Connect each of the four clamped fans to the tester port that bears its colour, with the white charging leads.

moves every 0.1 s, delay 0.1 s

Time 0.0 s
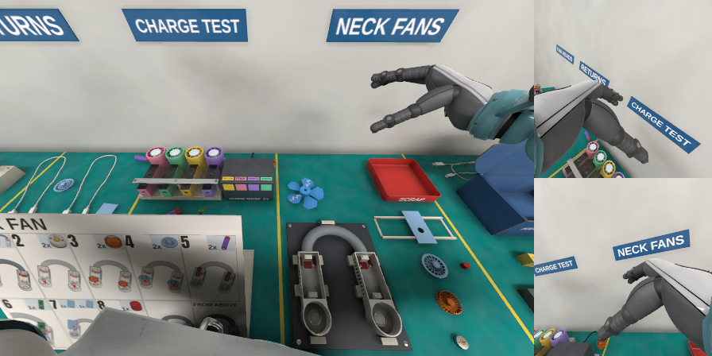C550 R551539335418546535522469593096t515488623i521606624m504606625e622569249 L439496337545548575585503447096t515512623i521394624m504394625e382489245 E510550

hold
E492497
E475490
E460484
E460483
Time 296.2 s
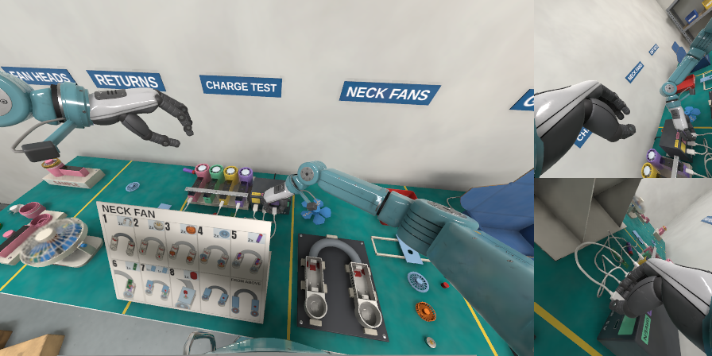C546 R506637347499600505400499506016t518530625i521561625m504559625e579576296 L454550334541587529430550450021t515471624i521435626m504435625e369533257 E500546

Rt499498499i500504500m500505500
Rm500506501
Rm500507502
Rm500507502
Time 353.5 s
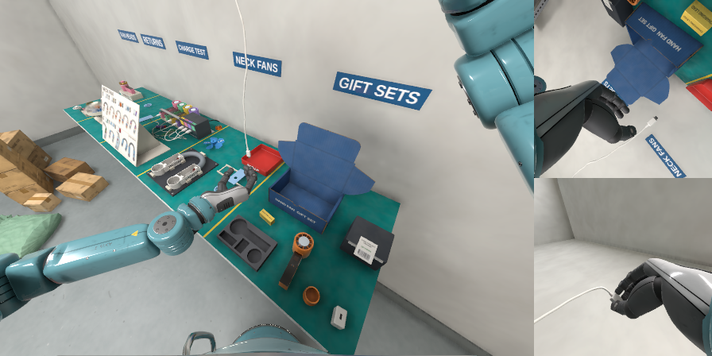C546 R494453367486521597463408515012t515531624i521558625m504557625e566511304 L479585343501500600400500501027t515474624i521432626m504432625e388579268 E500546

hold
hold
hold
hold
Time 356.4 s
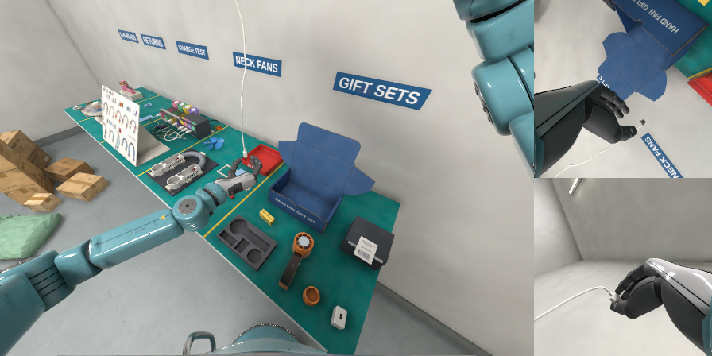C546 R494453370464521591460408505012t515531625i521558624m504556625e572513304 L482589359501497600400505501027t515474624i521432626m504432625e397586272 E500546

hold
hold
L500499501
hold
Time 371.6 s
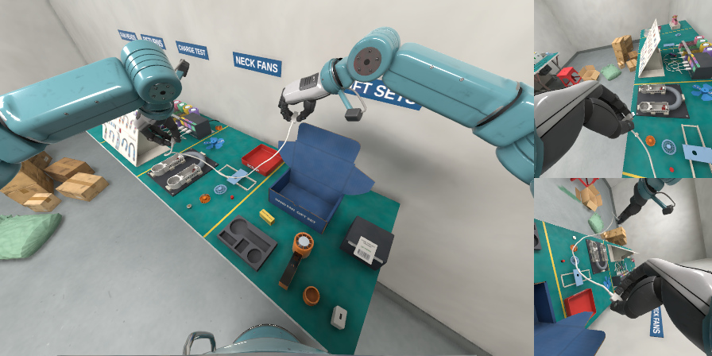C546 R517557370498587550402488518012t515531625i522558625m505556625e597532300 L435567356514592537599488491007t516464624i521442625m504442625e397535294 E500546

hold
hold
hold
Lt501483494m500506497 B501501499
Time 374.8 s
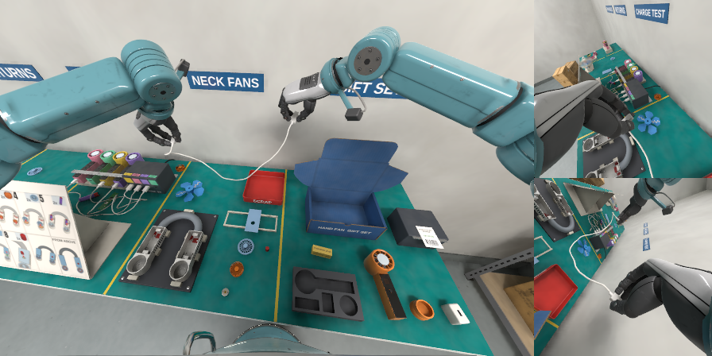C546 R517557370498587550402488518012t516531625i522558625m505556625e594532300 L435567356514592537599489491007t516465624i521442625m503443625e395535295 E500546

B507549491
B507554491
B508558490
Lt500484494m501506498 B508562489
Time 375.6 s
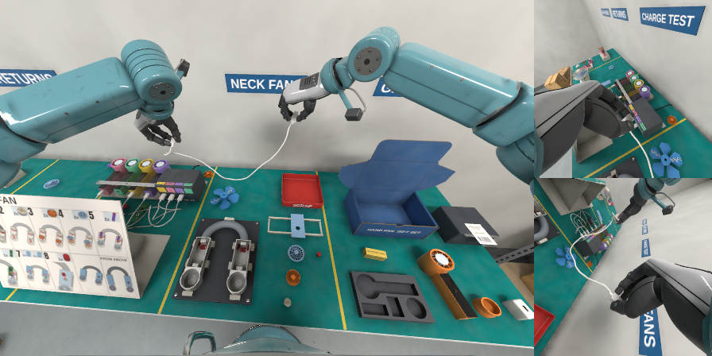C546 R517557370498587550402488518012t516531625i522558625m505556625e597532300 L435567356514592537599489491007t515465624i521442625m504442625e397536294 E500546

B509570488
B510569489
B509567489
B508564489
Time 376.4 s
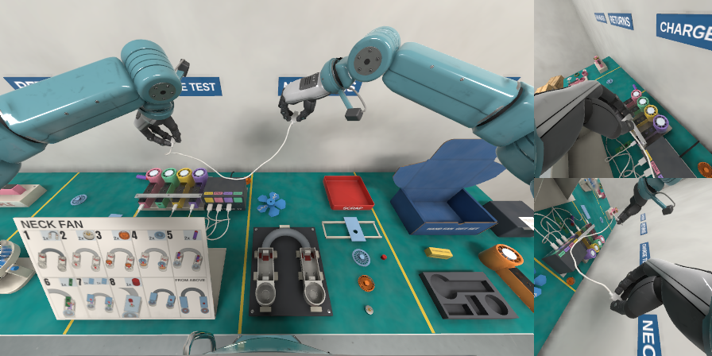C546 R517557370498587550402488518012t516531625i522558625m505556625e597532300 L435567356514592537599488491007t515465624i521442625m504442625e397535294 E500546

B505541493
B504534495
B504528496
B503521496
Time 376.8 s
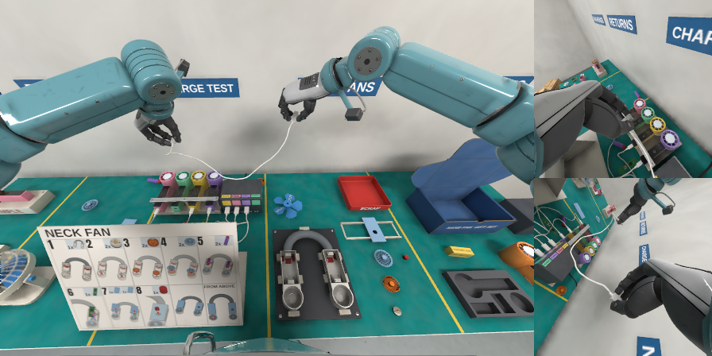C546 R517557370498587550402488518012t516531625i522558625m505556625e597532300 L435567356514592537599488491007t515465624i521442625m504442625e397536294 E500546

B502513497
B500506499
hold
hold
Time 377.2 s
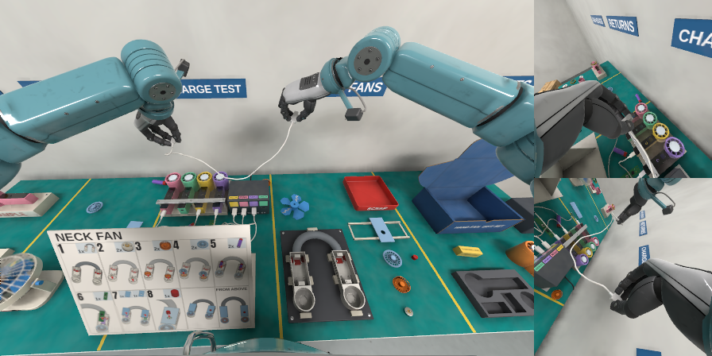C546 R517557370498587550402488518012t516531625i522558625m505556625e597532300 L435567356514592537599489491007t515465624i521442625m504442625e397536294 E500546

hold
hold
hold
R500500500
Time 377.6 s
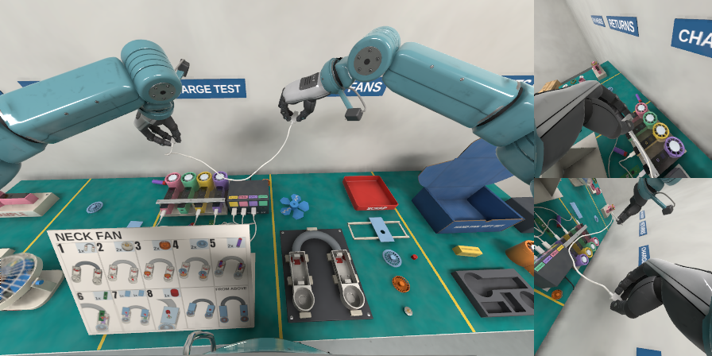C546 R517557370498587550402488518012t516531625i522558625m505556625e597532300 L435567356514592537599489491007t515465624i521442625m504442625e397536294 E500546

hold
hold
hold
hold
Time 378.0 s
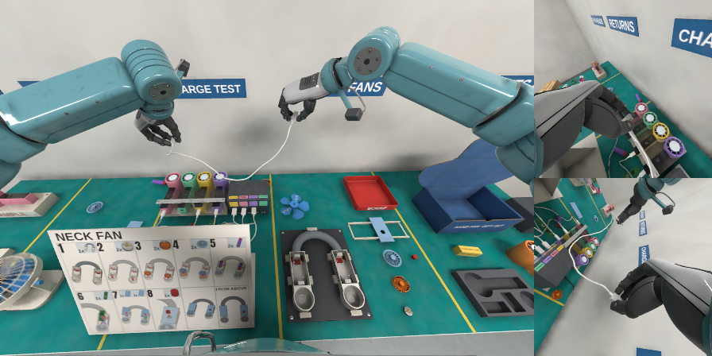C546 R517557370498587550402488518012t516531625i522558625m505556625e597532300 L435567356514592537599489491007t515465624i521442625m504442625e397536294 E500546

R496508498498502500500 L498506496497499501500e499497499
R492517496495504500500 L495513492494499503500e499495499
R486529493492507501500 L491520488490498504500e499493499
R482538491490509501500 L488527484486498506500t502484494m500507496e499495499
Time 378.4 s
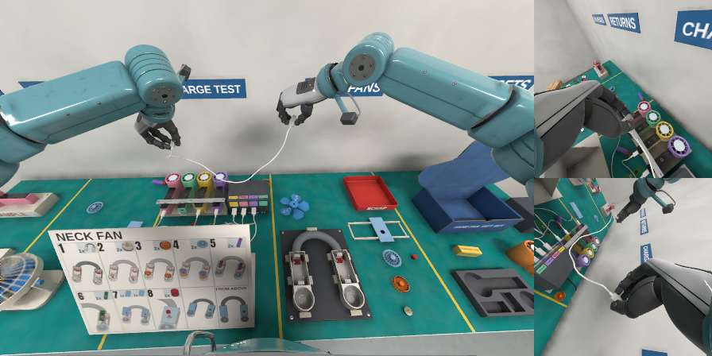C546 R515562369500589546403489522012t516531625i522558625m505556625e594534301 L433571354511594532599491493007t515465624i521442625m504442625e397534294 E500546

R479544490488510501500 L486534480484497507500e500499500
R478547489487510502500 L486540479484497506500e501502501
R478549489487511502500 L487545480486498505500e501502501
R478548489488511502500 L488548482490498504500e500500500
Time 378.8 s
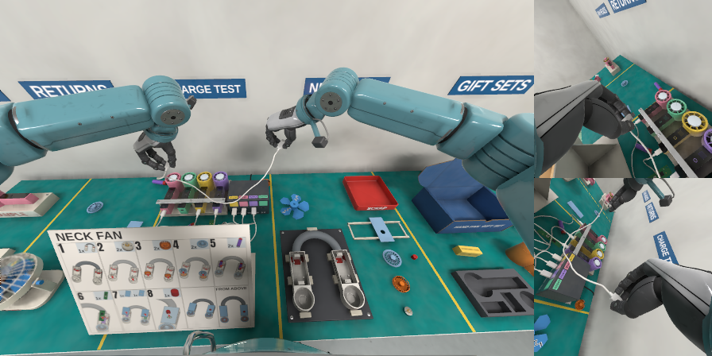C546 R506581363504596529408492538012t516531625i522558625m505556625e587541305 L427586345502599510600498498007t515465624i521442625m504443625e397534294 E500546

R478547489488511503500 L489550484494499503500e500500500
R479547489488511504500 L490552486496499501500e501509501
R480544490489510504500 L492552487e498519499
R482540491490509503500 L492552488499500500500e499524499
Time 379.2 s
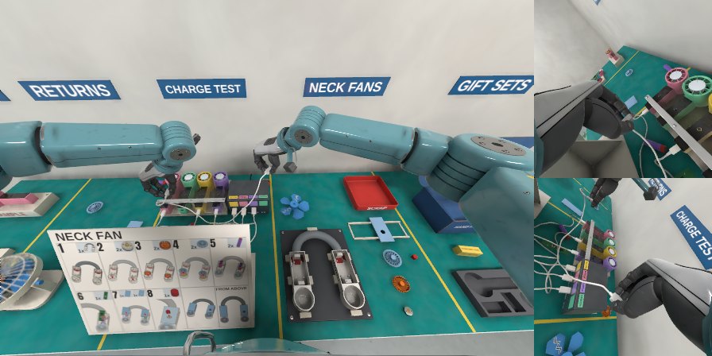C546 R497601358503599510416497554012t516531625i522558625m505556625e579550306 L423608338498600501600502500007t516465624i521442625m504443625e397538294 E500546

R487530493492507502500 L493548492499500501500
R492519496495505502500 L495542497
R496510498 L498535502
L499530505
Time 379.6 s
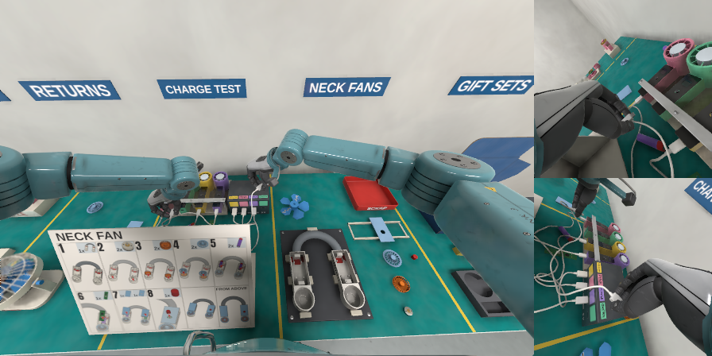C546 R492613355500600500421500562012t516531625i522558625m505556625e574556306 L420627335497600500600503500007t516465624i521442625m504443625e399548295 E500546

L500523506
L500518505500500500500
L500510503
hold
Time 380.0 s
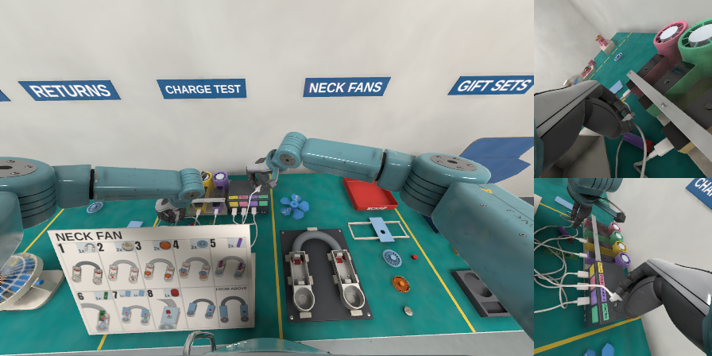C546 R492613355500600500421500561012t516531625i522558625m505556625e574556306 L420637337497600500600503500007t516465624i521442625m504443625e402552296 E500546

Lt501482494m501505498
hold
L500500501t502479492i499512495m501506497
L500500504501501500500t503476490i499515494m500508496
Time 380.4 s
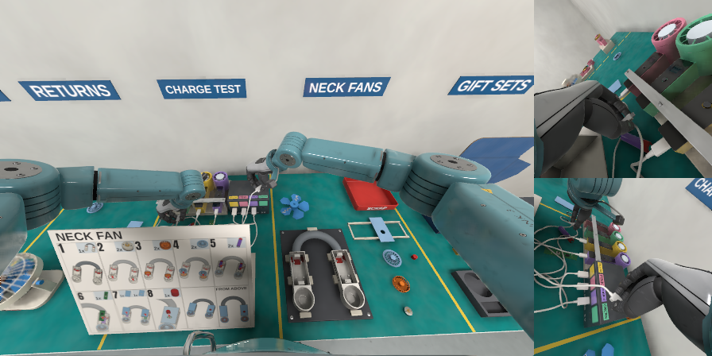C546 R492613355500600500421500561012t516531625i522558625m505556625e574556306 L420637338497600500600503500007t515464624i521442625m504442625e402552296 E500546

L500500507t503475490m500509496
L500500508501501500500
L500501506
L501501503
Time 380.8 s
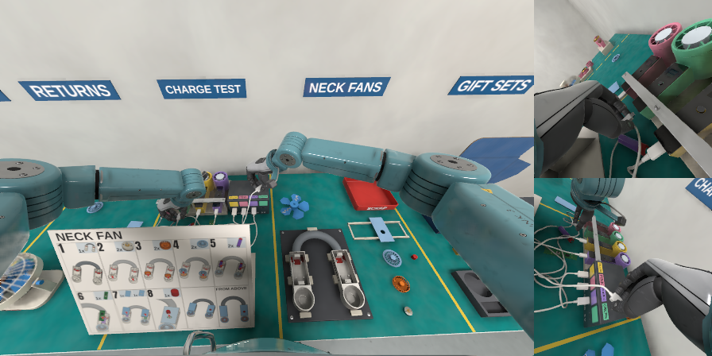C546 R492613355500600500421500561012t516531625i522558625m505556625e574556306 L420637340497600501600503498007t516464624i521442625m504443625e403553296 E500546

hold
L500499501
hold
hold
L500500502
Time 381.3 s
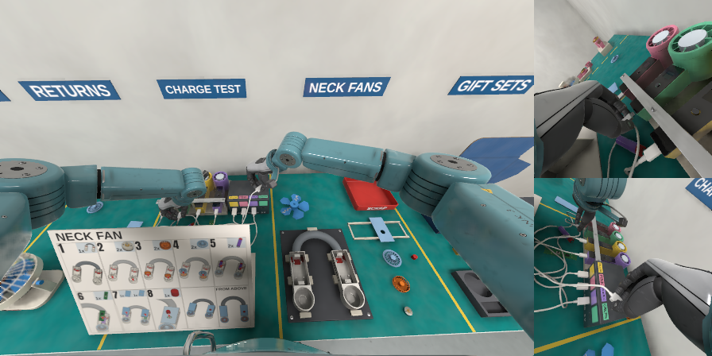C546 R492613355500600500421500561012t516531625i522558625m505556625e574556306 L420637341497600501600503498007t516464624i521442625m504443625e403553296 E500546

L500500504500501502500
L501501505
L500501505
L499500506
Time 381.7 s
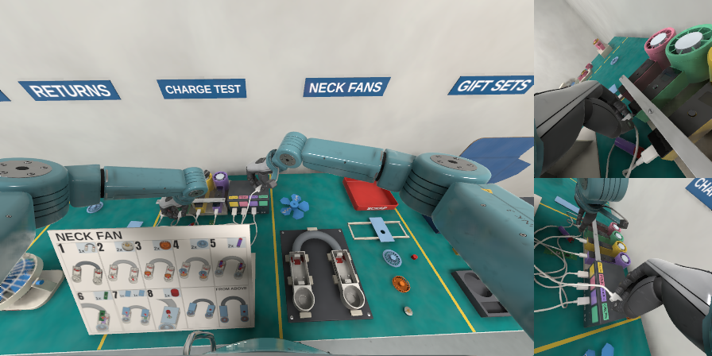C546 R492613355500600500421500561012t516531625i522558625m505556625e574556306 L420637343496600501600505498007t515464624i521442625m504442625e404553297 E500546

L500499506
L500499505500500500500
hold
hold
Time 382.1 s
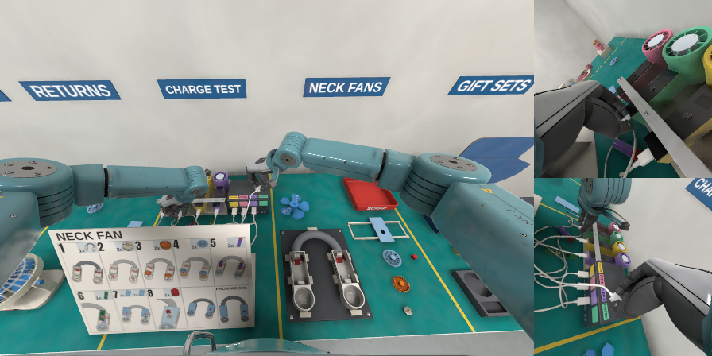C546 R492613355500600500421500561012t516531625i522558625m505556625e574556306 L420637344495600500600505498007t515464624i520442625m503442625e405554298 E500546

hold
hold
hold
hold
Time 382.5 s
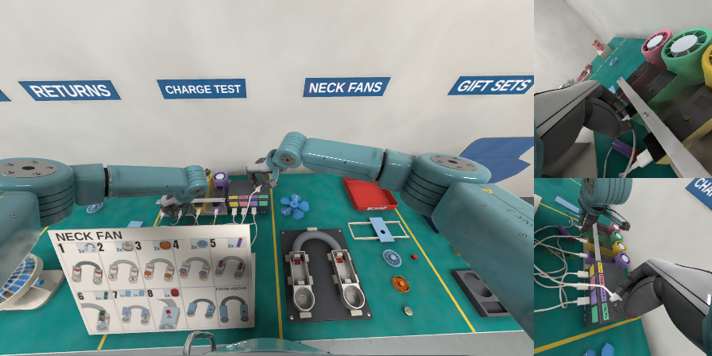C546 R492613355500600500421500561012t516531625i522558625m505556625e574556306 L420637344496600501600504498007t515464624i520442625m503442625e405553298 E500546

hold
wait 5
Lt502475490i500516494
hold
hold
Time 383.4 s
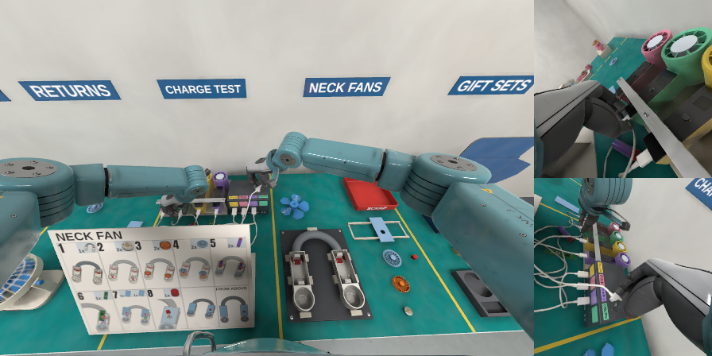C546 R492613355500600500421500561012t516531625i522558625m505556625e574556306 L420637344495600500600505498007t515464624i522443625m504442625e405553298 E500546

hold
hold
hold
hold
hold
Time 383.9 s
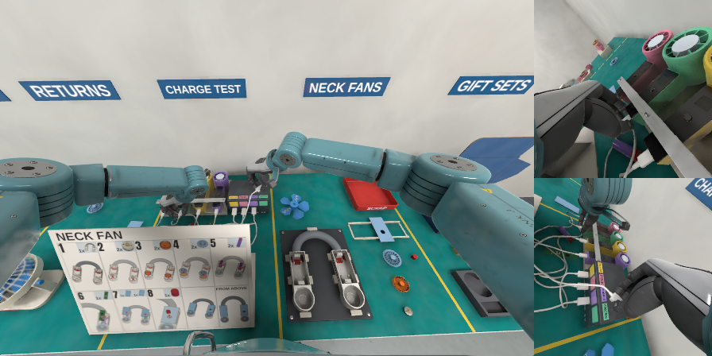C546 R492613355500600500421500561012t516531625i522558625m505556625e574556306 L420637344495600500600505498007t515464624i522443625m504442625e405553298 E500546

hold
L501499503500498500500t505464481i497523488m501514493
L501499504500497500500t505460478i497526487m501516493
L501499505501497500500t506459477i497526486m501516492
L502499506501497500500
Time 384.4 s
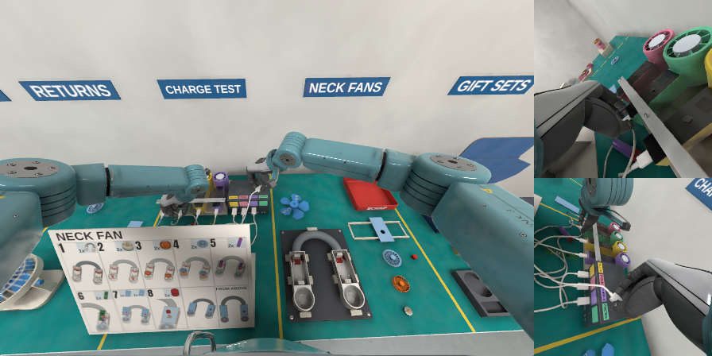C546 R492613355500600500421500561012t516531625i522558625m505556625e574556306 L420637344495600500600505502006t515464624i521443625m502443625e406554298 E500546

hold
hold
L500499501501502500500t505461479i498526487m505514493
L500500498501503500500t504466483i499522490m505512494
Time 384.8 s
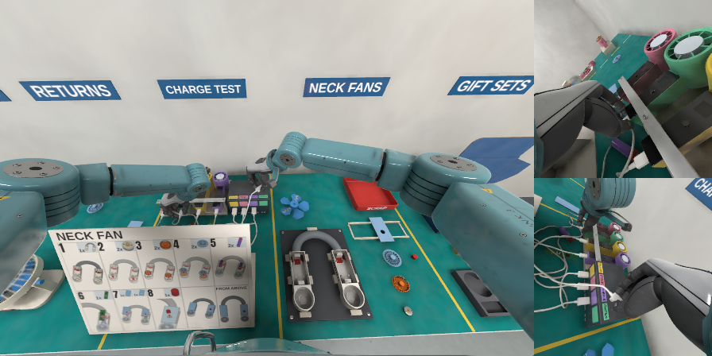C546 R492613355500600500421500561012t516531625i522558625m505556625e574556306 L420637344495600500600505503006t516464624i521443625m501443625e406554298 E500546

Lt503470487i499519492m503511495
Lt502473489i499517493
Lt502475490i499516494m500510496
L500500501t501476491i497515494
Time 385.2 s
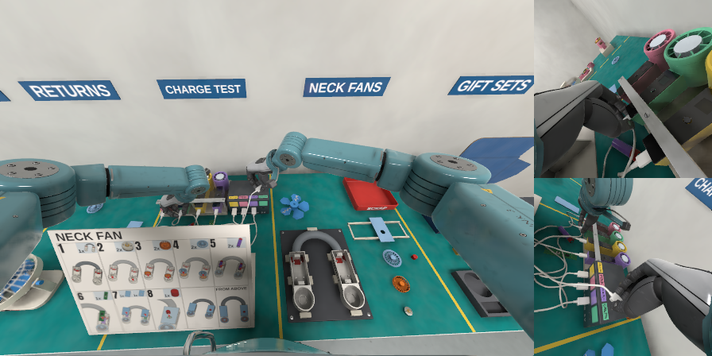C546 R492613355500600500421500561012t516531625i522558625m505556625e574556306 L420637344495600501600505501007t517464625i522443625m503443626e406554298 E500546

Lt501477491m501509496
Lt500480492i499513495m500508496
L500500500t500482494i499511496m500507497
Lt499492497i499504498m500501498
Lt499503499i500496499m500495499
Lt498506500i500493500m500492500
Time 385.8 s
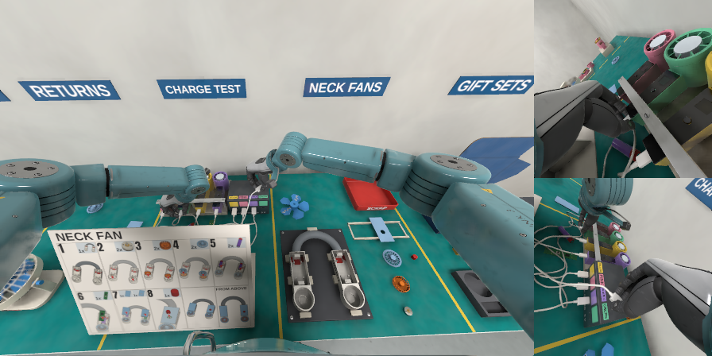C546 R492613355500600500421500561012t516531625i522558625m505556625e574556306 L420637344495600501600505501008t517465625i521442625m504442626e406554298 E500546

Lt498507500i500493500m500493500
Li500493500
Lt500502500i500497500m500499500
Li500500501
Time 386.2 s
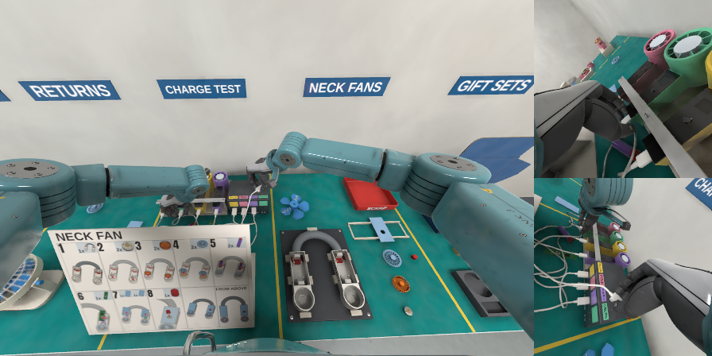C546 R492613355500600500421500561012t516531625i522558625m505556625e574556306 L420637344495600501600505501022t515472624i521434625m504435625e406554298 E500546

Li500501500
Li500502500
hold
hold
L500495500
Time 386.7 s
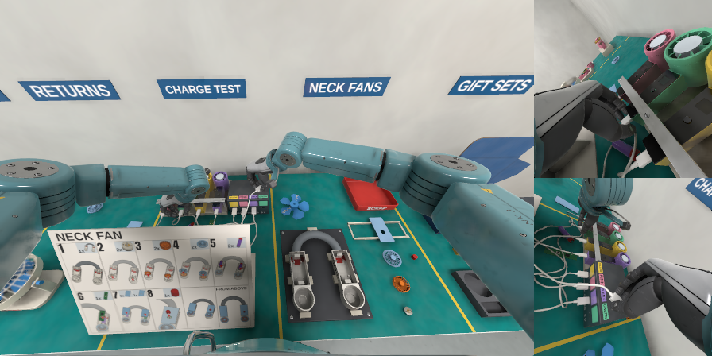C546 R492613355500600500421500561012t516531625i522558625m505556625e574556306 L420637344495600501600505501021t515471624i521435625m504435625e406554298 E500546

L500486499
L500474499500501500500
L500462499499503500500
R501500499500499500500 L498455499500507501500e486472496
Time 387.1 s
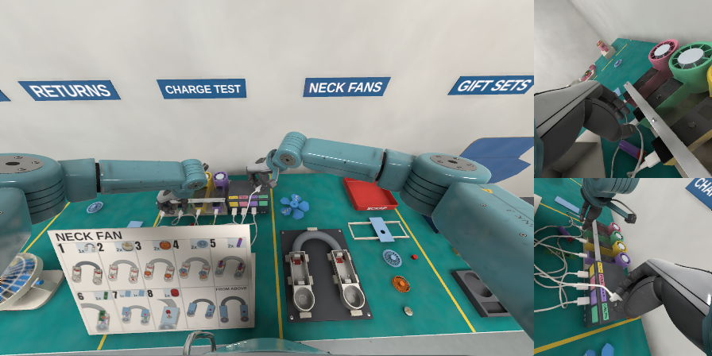C546 R492613355500600500421500561012t516531625i522558625m505556625e574556306 L420624343495600501600505498021t515471624i521436625m504435625e402548297 E500546

R502500496500496500500 L497454499500513502500e483470493
R503501492500492500500 L497457500500517503500e485472492
R505501489500488500500 L497460501500518504500
R506501486500485501500 L497464501501518504500
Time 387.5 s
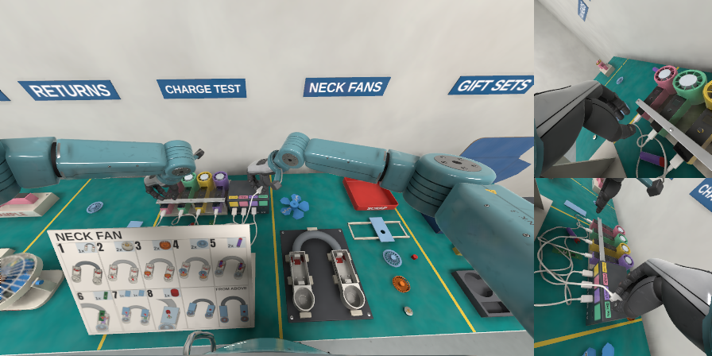C546 R493613352500600500415500553012t516531625i522558625m505556625e577556305 L419608343491600503597509477021t515471624i521436625m504435625e395536293 E500546

R506502484500483501500 L498468500502518503500
R505504484500483501500 L499471500502519503500
R504506484500483500500 L500473500502519503500
R504509485500483500500 L501475499502518502500
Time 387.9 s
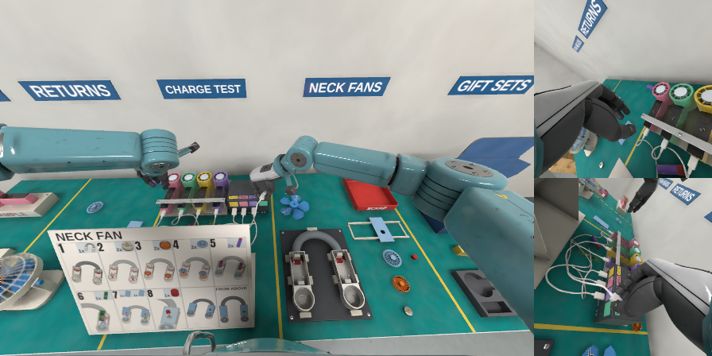C546 R496616344499600501404499527012t516531625i522558625m505556625e581558304 L418594344488599510585515449021t515471624i521436625m504435625e388530287 E500546

R502512486500482501500 L502477499502518502500e486488484
R501515487500482501500 L502478499503518502500e486488483
R499518487500482500500 L501478500503518503500
R498520489501483500500 L501478500503519502500
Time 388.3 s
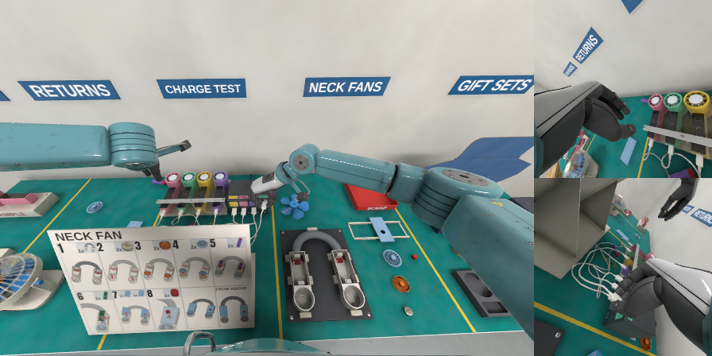C546 R496622339498600500400498501012t516531625i522558625m505556625e580563302 L419584344488598517567520429021t515471624i521436625m504435625e382525279 E500546

R498523491500484500500 L501479499503519502500
R499523496500487501500 L501478499503518502500
R499522502501491501500 L501478500503518502500
R500521505501495500500 L502478499503518502500
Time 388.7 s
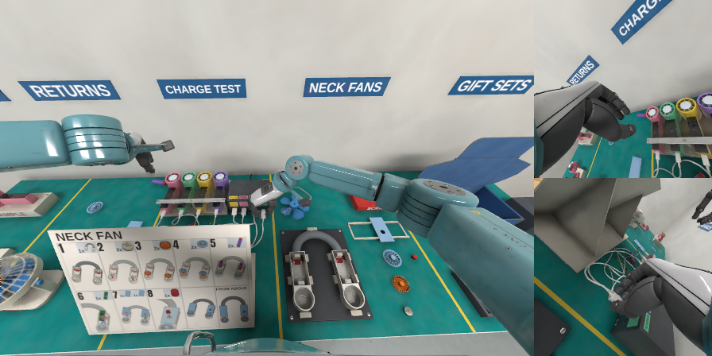C546 R495631338497600501401497485012t516531625i522558625m505556625e575569301 L419576344490597523548525416021t515471624i521436625m504435625e376524270 E500546

R500517505500497499500 L502479499503519502500
R500511504 L502481498503519502500
R500505503 L502483498503518501500
R500502501 L502484497503518500500
